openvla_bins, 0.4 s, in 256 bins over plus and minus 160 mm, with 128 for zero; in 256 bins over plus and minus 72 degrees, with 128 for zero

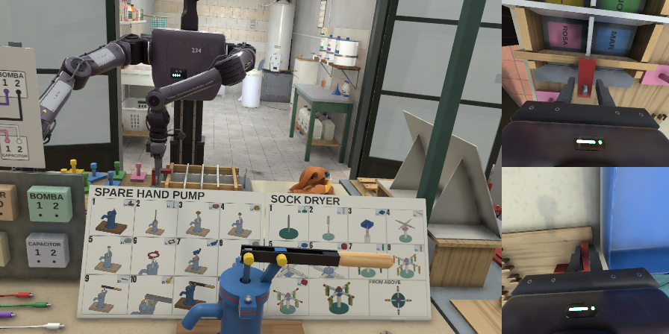R -712 141 1313, -9 94 34, -99 -5 -11, 13. L -358 14 1580, -8 94 34, 9 35 -93, 41. Base. Camera 664, 8 -94 -34

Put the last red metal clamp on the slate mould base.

131 122 127 128 129 128 0 128 128 128 128 128 128 94 128 128 128
